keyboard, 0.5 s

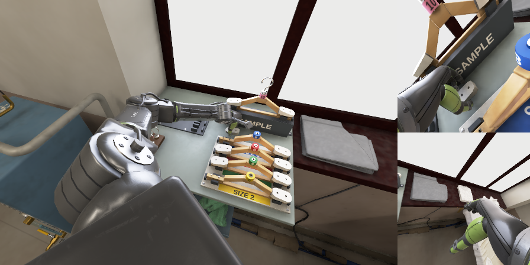R 517 241 153, 0 100 0, 81 0 59, 96, tips 15 -12 123, 21 106 124, 4 106 125, -13 107 122, -28 104 102. L 168 629 589, 5 100 7, -55 9 -83, 31, tips 15 -15 124, 15 -79 125, 6 -44 74, -10 -40 66, -22 -39 59. Base. Head 54 48. Camera 640, 0 74 67, 100 0 0

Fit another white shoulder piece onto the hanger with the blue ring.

L> d1 f5 x12 thumb 1 -12 -1 index 1 11 -1 middle 0 0 -1 ring 0 0 -1
